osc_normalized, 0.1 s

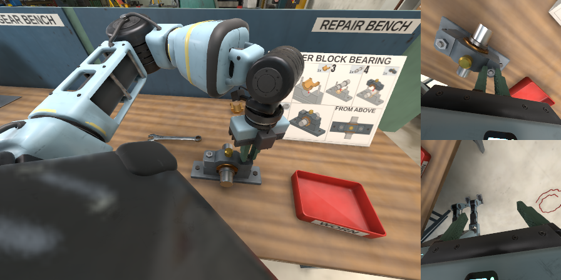R 310 -381 255, 0 0 -100, 0 -100 0, 110. L 413 151 105, 0 0 -100, 86 -51 0, 16. Base. Head 46 47. Camera 185 58 404, 47 50 -73, 72 -69 0

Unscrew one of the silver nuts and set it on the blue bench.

[0.000, 0.000, 0.000, 0.000, 0.000, 0.000, -1.00, 0.000, 0.000, 0.000, -0.004, 0.005, 0.278, 0.52, 0.000, 0.000, 0.000, 0.000, 0.000]
